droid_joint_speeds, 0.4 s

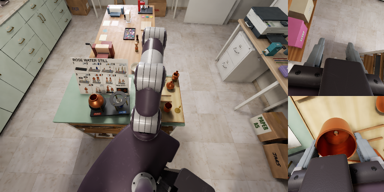R joints 62 37 33 84 -1 25 1, 250 -552 138, 0 -1 -100, -89 -46 1, 83. L joints 35 3 48 126 0 -42 1, 354 393 245, 58 40 -71, 58 -82 1, 52. Torso joints 838. Base. Head -55 60. Camera -21 -56 877, 28 -41 -86, -82 -57 0

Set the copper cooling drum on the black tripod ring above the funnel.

[-0.47, -0.56, 0.12, 0.54, -0.03, -0.10, 0.04, 0.23, 0.00, 0.00, 0.00, 0.00, 0.00, 0.00, 0.00, 0.45, 0.000, 0.000, 0.000, 0.000, 0.00, 0.00]
